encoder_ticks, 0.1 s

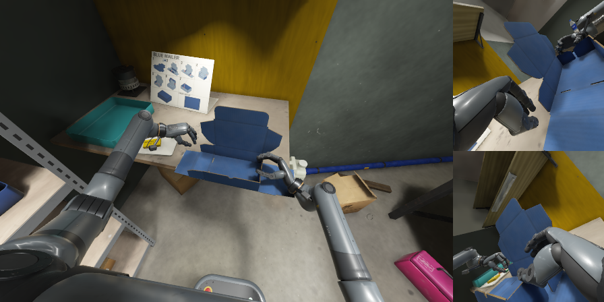R joints -1 16 -6 96 116 -45 -29, 538 -64 933, 7 99 -12, 91 -1 42, 37, tips 20 23 123, 26 76 124, 6 77 125, -15 78 121. L joints 27 34 -3 73 92 -68 -67, 653 246 909, 23 -41 -88, -43 77 -47, 10, tips 17 -25 124, 24 -51 125, 6 -51 125, -13 -52 121. Torso joints 704. Base. Head 8 48. Camera 126 11 1457, 66 9 -74, 14 -99 0
2039,2233,1980,3136,3366,1530,1717,37,20,23,123,26,76,124,6,77,125,-15,78,121,2353,2438,2008,2877,3097,1278,1289,10,17,-25,124,24,-51,125,6,-51,125,-13,-52,121,704,0,0,2048,2140,2594

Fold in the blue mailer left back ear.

2042,2232,1978,3123,3365,1529,1721,43,17,17,124,26,76,124,6,76,124,-16,77,121,2357,2437,2007,2870,3097,1277,1287,2,17,-33,124,24,-51,125,6,-51,124,-14,-52,121,703,0,0,2048,2140,2594
